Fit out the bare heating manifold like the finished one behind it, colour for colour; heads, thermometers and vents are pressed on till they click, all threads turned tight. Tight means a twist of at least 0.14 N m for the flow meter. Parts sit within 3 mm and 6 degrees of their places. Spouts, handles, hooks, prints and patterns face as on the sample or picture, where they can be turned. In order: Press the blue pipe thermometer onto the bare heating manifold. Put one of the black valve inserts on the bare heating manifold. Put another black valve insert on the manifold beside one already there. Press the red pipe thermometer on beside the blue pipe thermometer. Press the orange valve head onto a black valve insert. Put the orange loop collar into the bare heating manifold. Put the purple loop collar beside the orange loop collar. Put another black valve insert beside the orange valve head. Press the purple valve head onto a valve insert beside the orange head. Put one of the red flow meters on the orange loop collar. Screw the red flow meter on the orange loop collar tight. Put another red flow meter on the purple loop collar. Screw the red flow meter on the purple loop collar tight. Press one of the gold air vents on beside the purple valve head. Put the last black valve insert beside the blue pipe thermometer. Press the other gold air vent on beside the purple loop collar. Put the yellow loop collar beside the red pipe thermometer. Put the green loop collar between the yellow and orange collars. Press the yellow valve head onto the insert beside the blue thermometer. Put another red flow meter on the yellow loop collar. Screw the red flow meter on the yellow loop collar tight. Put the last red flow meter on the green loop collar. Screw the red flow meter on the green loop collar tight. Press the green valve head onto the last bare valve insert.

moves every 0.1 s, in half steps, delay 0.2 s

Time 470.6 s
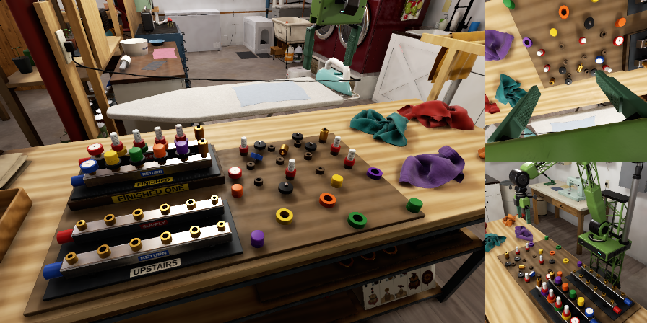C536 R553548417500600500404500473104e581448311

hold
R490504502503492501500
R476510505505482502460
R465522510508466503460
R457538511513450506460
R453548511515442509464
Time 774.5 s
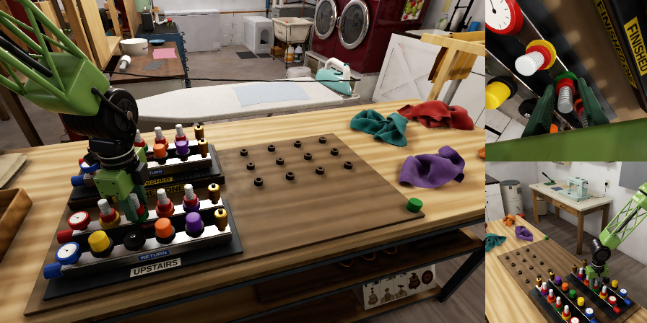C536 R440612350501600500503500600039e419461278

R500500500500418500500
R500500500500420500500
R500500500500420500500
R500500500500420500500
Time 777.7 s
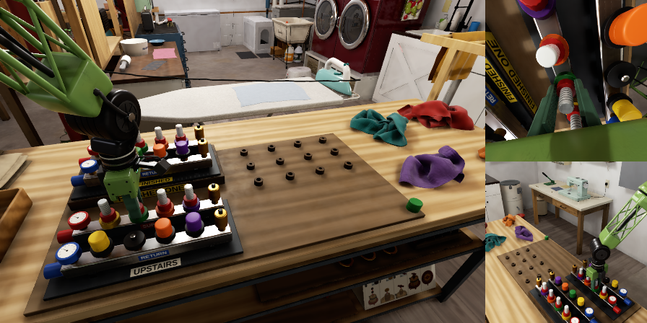C536 R440612350499600500523500403029e420461278

R500500500500580500500
R501500502500582500500
R501500502500582500500
R501500502500582500500
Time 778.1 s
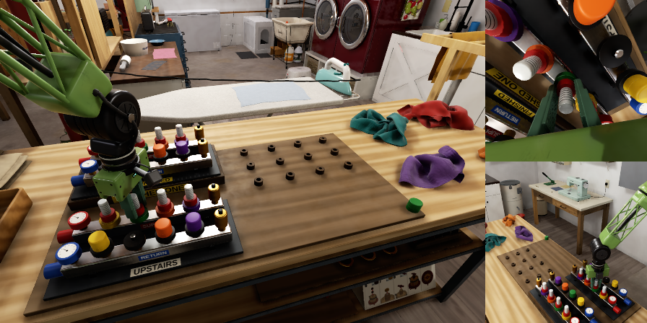C536 R440612350499600501472500404029e420461277

R501500502500580500500
R501500502500578500500
R501500502500578500500
R501500502500580500500
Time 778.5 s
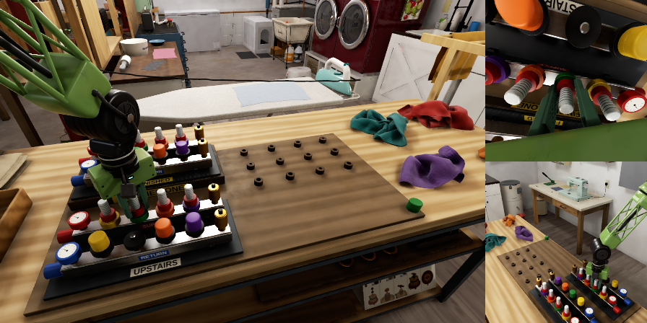C536 R440612350499600501423500437029e419461277

R501500502500580500500
R501500502500578500500
R501500502500578500500
R501500502500580500500
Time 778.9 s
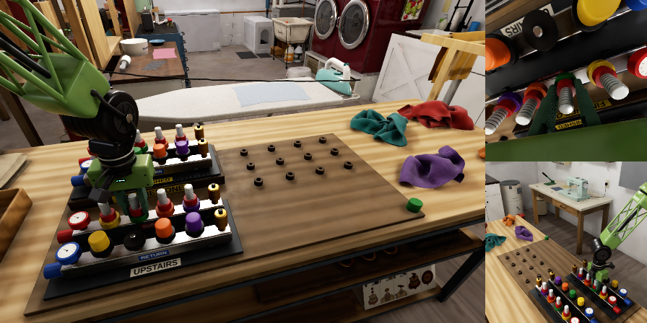C536 R440612350500600501400500491029e419461277

R501500502500580500500
R503500501500578500500
R503500501500578500500
R503500501500580500500
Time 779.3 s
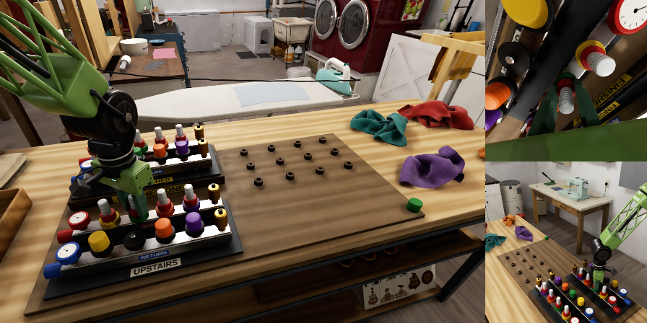C536 R440612350501600501412500548029e419461277

R503500501500580500500
R503500501500580500500
R503500501500582500500
R503500501499582498500
